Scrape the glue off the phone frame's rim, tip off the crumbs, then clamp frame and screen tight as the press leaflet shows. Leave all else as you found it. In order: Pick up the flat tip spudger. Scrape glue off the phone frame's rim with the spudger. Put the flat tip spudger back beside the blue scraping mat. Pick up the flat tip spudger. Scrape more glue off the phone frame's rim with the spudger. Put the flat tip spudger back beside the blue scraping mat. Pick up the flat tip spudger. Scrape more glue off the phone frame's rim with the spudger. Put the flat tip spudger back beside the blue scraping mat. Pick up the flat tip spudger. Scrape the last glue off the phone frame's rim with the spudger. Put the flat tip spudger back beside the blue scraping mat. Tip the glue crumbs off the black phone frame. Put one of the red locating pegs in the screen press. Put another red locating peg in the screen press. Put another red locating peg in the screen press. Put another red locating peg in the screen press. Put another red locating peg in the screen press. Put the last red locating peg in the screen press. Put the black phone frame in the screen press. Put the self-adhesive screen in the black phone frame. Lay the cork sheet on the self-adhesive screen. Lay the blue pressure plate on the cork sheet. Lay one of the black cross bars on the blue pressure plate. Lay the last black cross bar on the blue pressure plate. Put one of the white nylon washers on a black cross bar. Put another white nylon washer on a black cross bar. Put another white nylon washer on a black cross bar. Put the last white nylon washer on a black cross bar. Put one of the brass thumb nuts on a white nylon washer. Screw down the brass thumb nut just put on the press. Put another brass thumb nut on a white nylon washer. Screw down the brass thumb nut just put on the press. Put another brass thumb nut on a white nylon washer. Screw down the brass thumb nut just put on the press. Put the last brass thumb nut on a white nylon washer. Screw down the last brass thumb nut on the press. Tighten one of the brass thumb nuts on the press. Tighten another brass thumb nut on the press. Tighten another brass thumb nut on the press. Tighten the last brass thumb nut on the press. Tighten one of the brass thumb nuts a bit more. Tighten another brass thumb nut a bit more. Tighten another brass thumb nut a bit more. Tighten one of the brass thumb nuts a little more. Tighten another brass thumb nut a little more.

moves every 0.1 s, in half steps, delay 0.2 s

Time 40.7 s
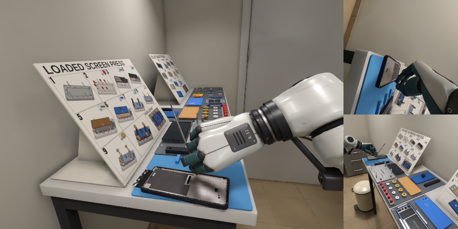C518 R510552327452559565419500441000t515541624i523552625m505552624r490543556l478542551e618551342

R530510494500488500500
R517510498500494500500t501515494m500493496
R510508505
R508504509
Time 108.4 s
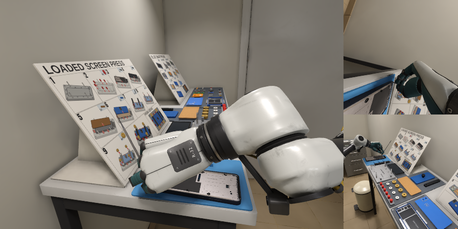C518 R487554320452559565420500440000t514540623i523550624m507553624r490543556l478542551e602541326

R505486506
hold
hold
hold
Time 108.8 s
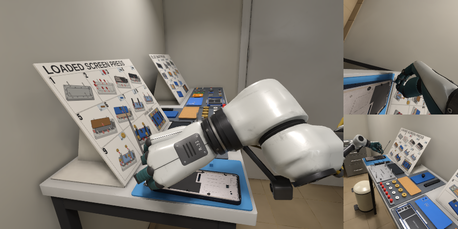C518 R488553321448559562423500436000t515540623i523551625m507552624r490543556l478542551e603542330

hold
R503494500
hold
R503494500
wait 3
R503490521500492500500
R505486544500480500500
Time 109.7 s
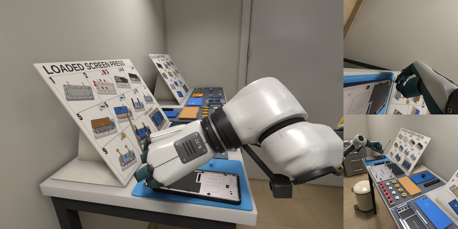C518 R488553321448559562423500436000t515540623i523551625m507552624r490543556l478542551e603542330

R507486558499472501500
R512490554499466501500
R518490543501464501500
R521490529501464501500
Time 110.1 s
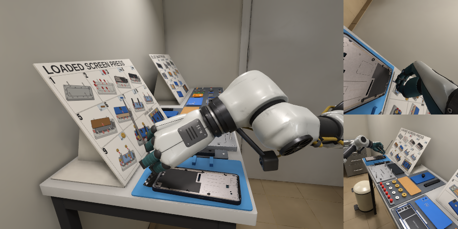C518 R488551330440559553434500425000t515540623i523551625m507552624r490543556l478542551e604542343

R523492514500466500500
R522494507499468499500
R514502503499476499500
R504508507500486500500
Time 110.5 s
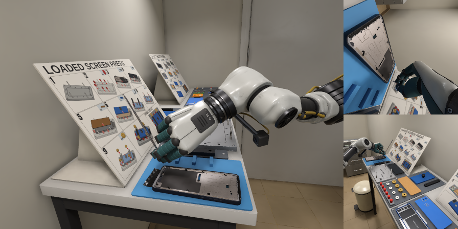C518 R492550334428559537455500411000t515540623i523551625m507552624r490543556l478542551e608536365

R500508506500494500500
R500506503
R501500501500498500500
hold
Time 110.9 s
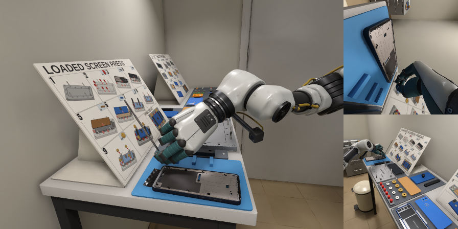C518 R492552335425559530463500407000t515540623i523551625m507552624r490543556l478542551e610532372

R503496500
hold
hold
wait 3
R503496497
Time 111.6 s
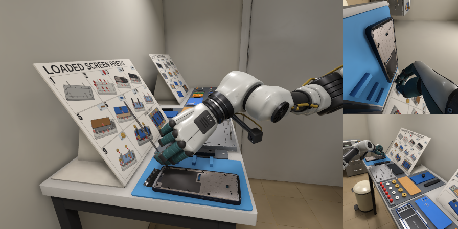C518 R492553335425559529464500407000t515540623i523551625m507552624r490543556l478542551e609532372

hold
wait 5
R503498500500488500500
R501500501500476500500
R498498504500470500500
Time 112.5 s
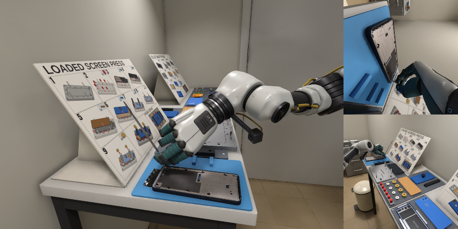C518 R492553335425559529464500407000t515540623i523551625m507552624r490543556l478542551e609532372

R499498501500472500500
R497498500500478500500
R499500499500486500500
R500498500
